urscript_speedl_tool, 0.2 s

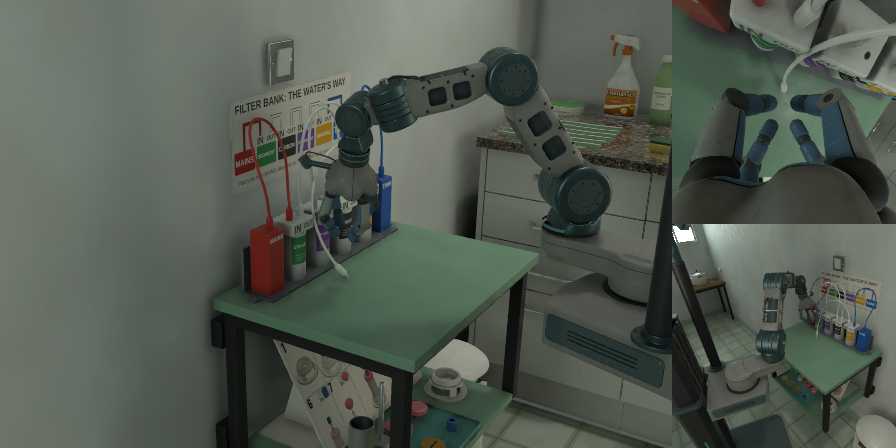R 26 589 1609, -7 96 28, 86 -8 51, 32, tips 0 -26 158, 25 0 158, 0 25 158, -25 0 158. Camera 719, 0 34 94, 100 -1 0

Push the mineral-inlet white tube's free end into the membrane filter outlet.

speedl(in_tool([-0.010, -0.001, 0.129, -0.02, 0.13, 0.07]), a=5)
rq_move(205)
set_thumb([0.000, 0.000, 0.000])
set_index([0.000, 0.000, 0.000])
set_middle([0.000, 0.000, 0.000])
set_ring([0.000, 0.000, 0.000])
